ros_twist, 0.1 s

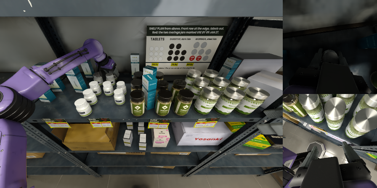R 305 -394 1300, 43 31 -85, 58 -82 0, 82. L 696 183 1254, 47 -17 -87, -34 -94 0, 48. Base. Head 0 40. Camera 135 0 1551, 77 0 -64, 0 -100 0

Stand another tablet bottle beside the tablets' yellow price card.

right_twist: {linear: {x: 0.000, y: 0.000, z: 0.000}, angular: {x: 0.00, y: 0.00, z: 0.00}}
right_gripper: {position: 0.082}
left_twist: {linear: {x: 0.002, y: -0.003, z: 0.014}, angular: {x: 0.00, y: 0.00, z: 0.00}}
left_gripper: {position: 0.044}
cmd_vel: {linear: {x: 0.000, y: 0.000}, angular: {z: 0.00}}
head: {pan: 0.00, tilt: 0.00}
